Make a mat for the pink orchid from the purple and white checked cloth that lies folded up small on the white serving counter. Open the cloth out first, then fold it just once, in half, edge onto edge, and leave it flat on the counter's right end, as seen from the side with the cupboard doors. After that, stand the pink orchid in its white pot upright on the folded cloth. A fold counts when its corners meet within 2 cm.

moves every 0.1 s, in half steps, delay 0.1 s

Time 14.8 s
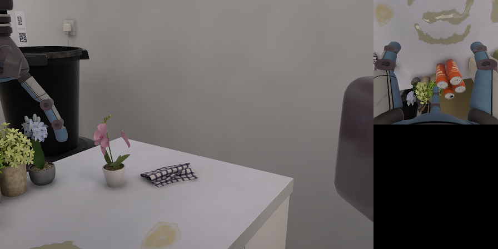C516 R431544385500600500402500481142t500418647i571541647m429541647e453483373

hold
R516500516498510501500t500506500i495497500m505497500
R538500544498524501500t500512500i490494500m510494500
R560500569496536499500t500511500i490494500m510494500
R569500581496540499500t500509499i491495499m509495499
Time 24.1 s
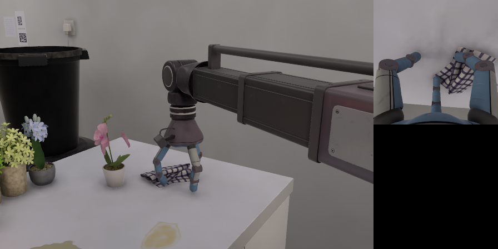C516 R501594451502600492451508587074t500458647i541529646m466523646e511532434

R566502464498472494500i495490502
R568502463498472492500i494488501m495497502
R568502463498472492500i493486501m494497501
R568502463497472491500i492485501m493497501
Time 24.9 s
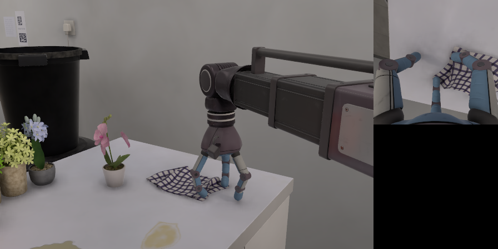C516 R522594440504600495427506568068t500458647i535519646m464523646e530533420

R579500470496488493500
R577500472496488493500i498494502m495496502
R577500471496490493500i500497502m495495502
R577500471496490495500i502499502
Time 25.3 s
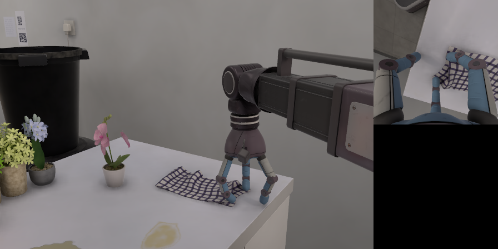C516 R536594434505600495422507562066t500458647i532515646m462522647e541532415

R571500472496490495500i503500502
R551502481i504500502m497495502
R528502491i505499502
Ri505497502
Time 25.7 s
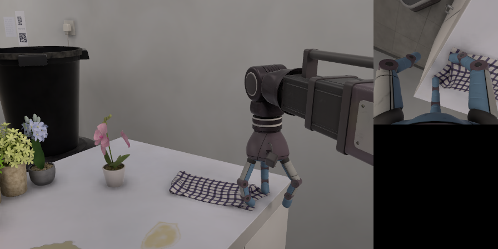C516 R543594431505600496420506559069t500458647i533522646m462522647e548533411

Ri505496502m498494501
Ri506495502
R508500498
R508492498i506494503e493492504
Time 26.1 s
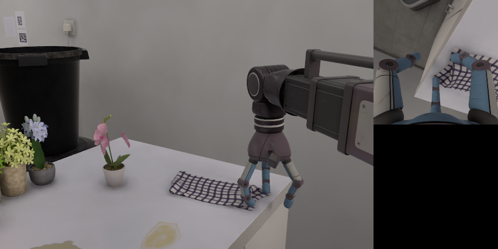C516 R543594432504600496420506559069t500458647i535522645m462522646e549533410

R508478498i506494503m498494502e493478504
R508458498i507494503e493462504
R501440497i502498501m501501500e491448505
R499430498i497503499m503504499e491444505
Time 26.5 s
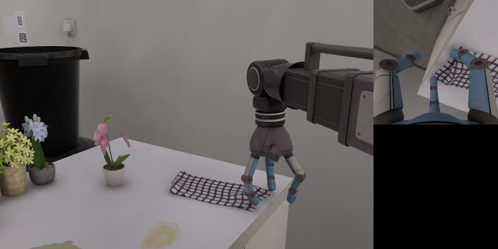C516 R545587431507600494420509559071t500458647i541517649m461517648e548527411

R498432501i496504498e494444502
R501432502e497446503
R500438500i499502499m500501499e500446500
R500452500e501452497
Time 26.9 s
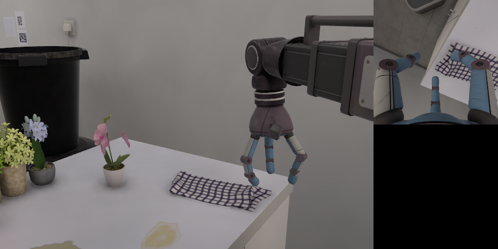C516 R545578431508599494420510559069t500458647i537521647m463520647e547517411

hold
Rm500501500
hold
hold
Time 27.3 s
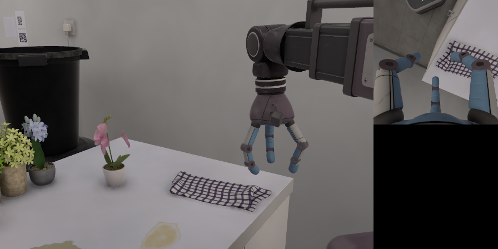C516 R544574431508600494420510559069t500458647i537521647m463521646e548513411

hold
R466500507495510504500t500499500i501501500m499501500
R432500512492522507500t500493500i506503500m494503500
R405498519487532511500t500488500i510506500m489506500
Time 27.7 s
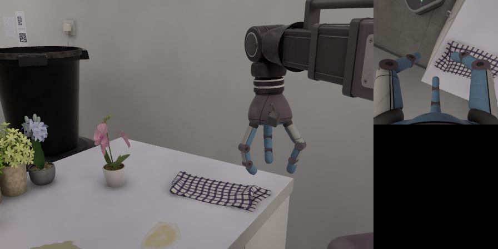C516 R539574432506599491423510563073t500456647i538522647m462522647e544513414

R403498519487534511500t500484500i514508500m486508500
R403496519487534513500t500483500i516509500m485509500
R405494519487534513500t500482500i516509500m484509500
R403494517487534513500t500483500i516509500m484509500
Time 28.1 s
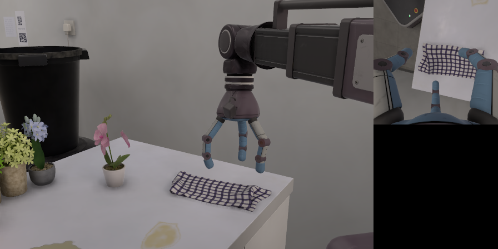C516 R519574435495598482439511579120t500432647i559534647m442534647e534513422

R409492517487532513500t500483500i515509500m485509500
R436494510490522509500
hold
hold
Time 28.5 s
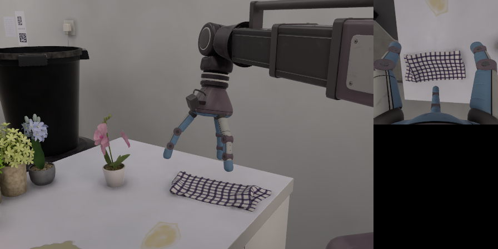C516 R509573437488597478449513585142t500418647i571541647m429541647e527513428

hold
hold
hold
R489502506504486501500t500506500i495497500m505497500
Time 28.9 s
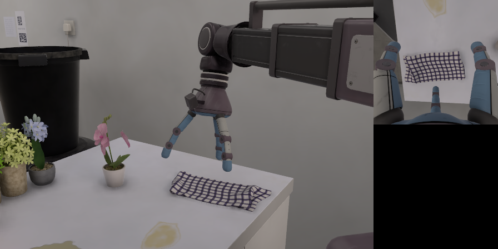C516 R509573437487597478449512585142t500418647i571541647m429541647e527513428

R480504511508472499500t500512500i490494500m510494500
R471506516513462500500i491495499
R470506516513460500500t500509499i492495499m508495499
R470504516513460500500t500506499i492495499m509495499
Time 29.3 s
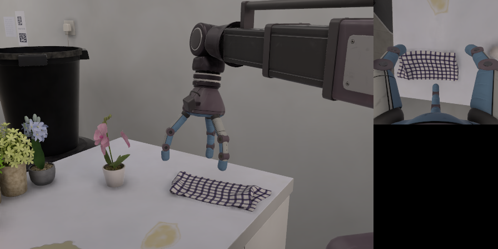C516 R505574439491598482433507574124t500430647i560535647m440535647e521513428

R471504516513460500500t500506500i491494500m509495500
R471502514513462500500t500506500i490494500m510494500
R471504514513462500500t500507500i490494500m510494500
R471502516513462500500t500507500i490494500m510494500
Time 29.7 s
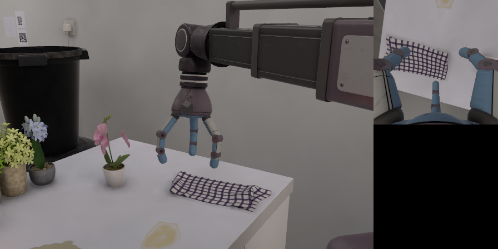C516 R500574442495599488417502556100t500438647i549528647m452528647e515513428

R471502516513460500500t500508500i490494500m510494500
R470502516513460500500t500508500i490494500m510494500
R471502514513460500500t500508500i489494500m510494500
R471500514513462500500t500508500i489494500m511494500
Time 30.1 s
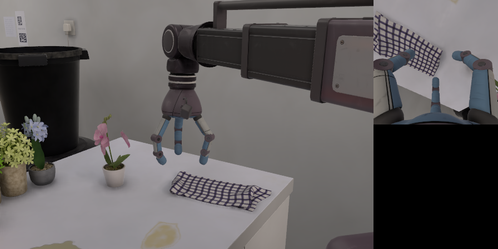C516 R494575445497600495406499534075t500448647i537521647m463521647e509513427

R473500513513464500500t500510500i489494500m511494500
R482500510509474501500t500512500i491495500m509495500
Rt500512500i495497500m505497500
Rt500512500i497498500m503498500
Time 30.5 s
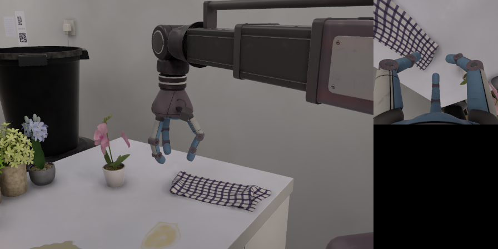C516 R491575447497600501401497517050t500462647i526515647m474515647e506513426

R500500500t500502500i498499500
Rt500508497i487493495m513492495
Rt500503500i499500500m501500500
Rt500504501
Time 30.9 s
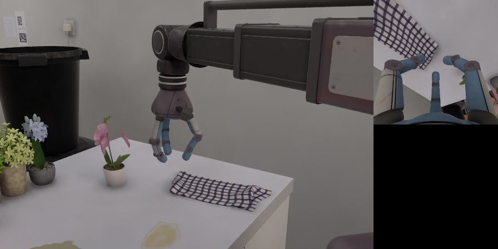C516 R491575447497600501401497517033t500470645i519511645m481511645e506513426

Rt500502501
hold
Rt500501500
Rm499500500
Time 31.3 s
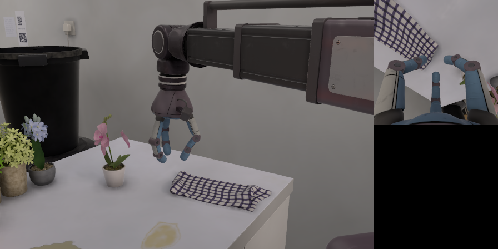C516 R491575447497600501401497517039t500472646i524514647m476514647e506513426

hold
hold
R500504500
R500518500e498518501
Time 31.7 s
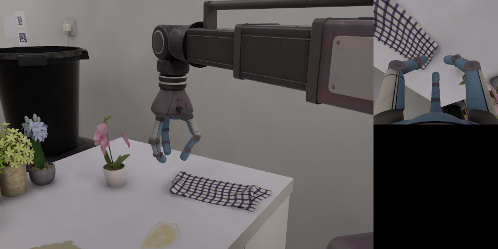C516 R491575447497600501402497517040t500472647i524514647m476514647e506513426

R500536500e498536501
R500554500e498548501
R500564500e498554501
R500566500e498554501
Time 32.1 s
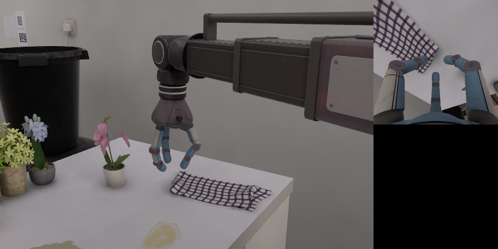C516 R491582447497600501402497517040t500472647i524514647m476514647e506521426

R500560500e498554501
R500548500e500548500
hold
hold
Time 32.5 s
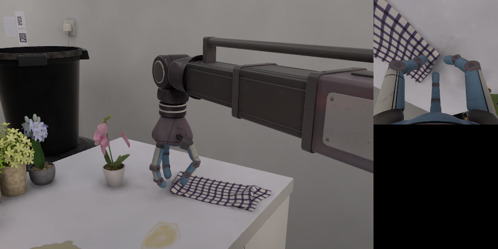C516 R491591447497600501402497517040t500472647i524514647m476514647e506530426

hold
hold
hold
R501502502
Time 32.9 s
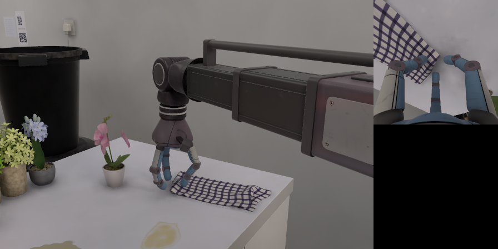C516 R491591447497600501402497517040t500472647i524514647m476514647e506529426

R501510502e500510500
R500518500e500518500
R500520500e500520500
R500514500e500514500
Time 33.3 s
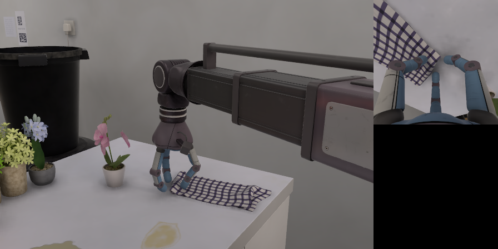C516 R491593447497600501402497517040t500472647i524514647m476514647e506532426

hold
hold
Rt500498501
hold
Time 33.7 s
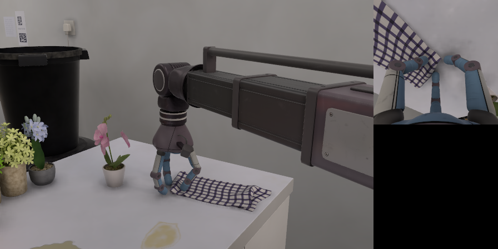C516 R491594447498600501401498517039t500474646i524514647m476514647e506533426

Rt500497502
R500500500t500501501i497498500m503498500
R504500499501500504500t500503501i496497500m505497500
R506500500500500506500t500503501i495497500
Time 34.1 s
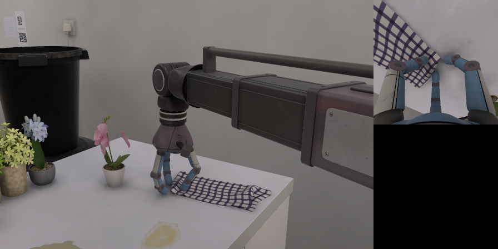C516 R492594447497600501401497517033t500476646i521512647m479512647e506533426

R508500499t500503501i495497500m505497500
R506500500t500503501i495497500m505497500
R508500499501500504500t500503501i495497500m505497500
R508500499t500502501i495497500m505497500
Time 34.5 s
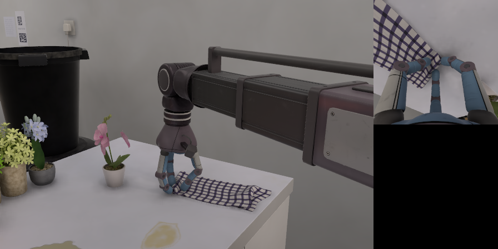C516 R493594447496600501402495517020t500482645i516509647m484509647e509533425

R508500499501500504500t500502501i495497500m505497500
R508500499501500504500t500502502i495497500m505497500
R508500499t500502501i495497499m505497499
R508500498t500502501i495497499m506497499
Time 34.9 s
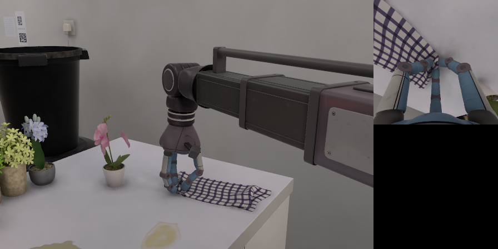C516 R495594447494600501402494517011t500487646i511507647m489506647e511533425

Rt500503501i494497499
Rm505497499
Rt500503501i495496499m506497499
Rt500499500i497497498m503498498
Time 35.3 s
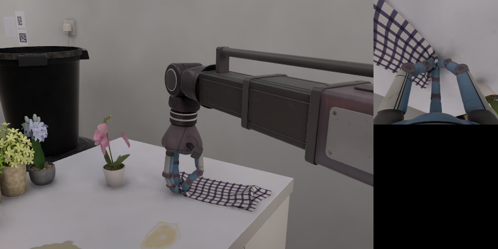C516 R495594446494600501402494517007t500490646i509507648m490506648e512533424

Rt500505497i490493494m510494494
R500500500t500510495i484489490m516490490
R500492500t500513494i481488488m519489488e504490499
R501482502e503480501
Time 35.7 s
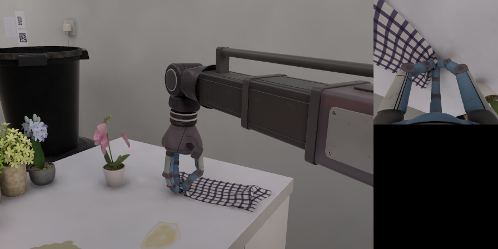C516 R495594446494600501402494517004t500490646i508506647m491505647e512532424

R501476502e503476501
R500480500e503482501
hold
hold
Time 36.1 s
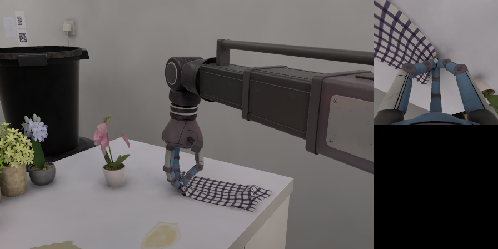C516 R495590447494600501402493517004t500490646i508505647m492505647e512529424

hold
R492498501503500516500
R484492501504500532500
R479484501508500544500
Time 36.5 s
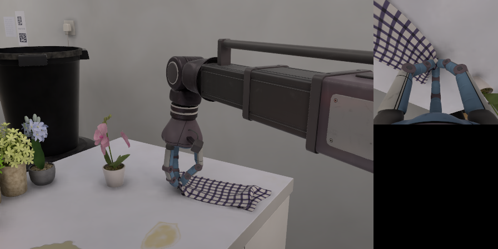C516 R494590447486599503402485517004t500490646i508505647m492505647e515529423

R477476501509502546500
R475470500508500544500
R477468501507500542500
R485476501506500530500
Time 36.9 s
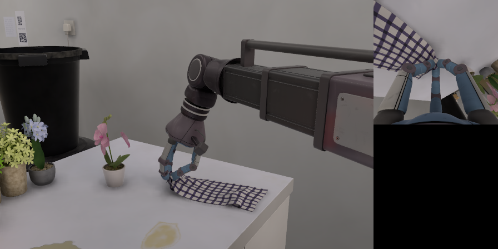C516 R489585447460591507410459515004t500490646i508505647m492505647e525529420

hold
R498496501
hold
hold
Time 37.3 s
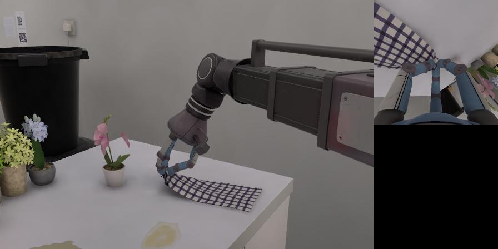C516 R488583447454588509413453515004t500490646i508505647m492505647e527529419

R500500500
R500510500e499510503
R500526500e499526503
R500542500e499542503
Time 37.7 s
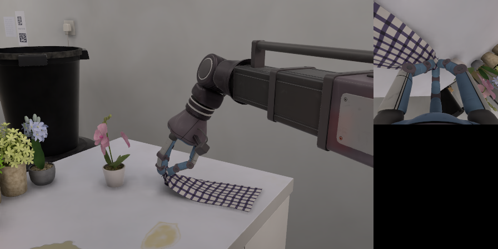C516 R488586447454588509413453515004t500490646i508505647m492505647e527531419

R500546500e499546503
R500538500e499538503
hold
R500506500
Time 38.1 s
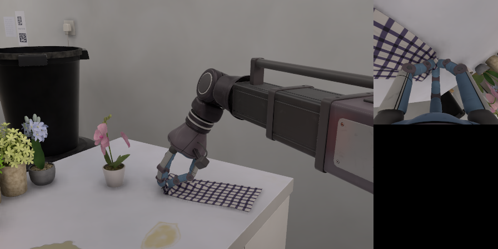C516 R488592447454588509413453515004t500491646i508505647m492505647e527538419

hold
hold
hold
R487500500
